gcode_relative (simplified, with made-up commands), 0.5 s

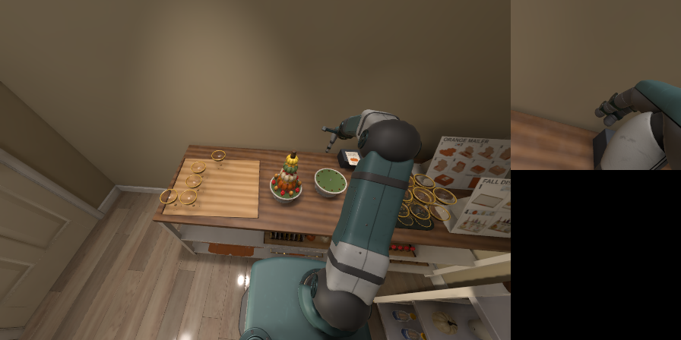R 736 -147 253, 9 11 -99, 91 -41 4, 96, tips 15 -10 123, 21 104 125, 4 103 125. Base. Camera 16 181 858, 63 6 -77, 10 -100 0

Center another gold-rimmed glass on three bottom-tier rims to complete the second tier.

G91 G1 X34.9 Y115.5 Z-1.8 A3.2 B-1.4 C5.5 S96.0
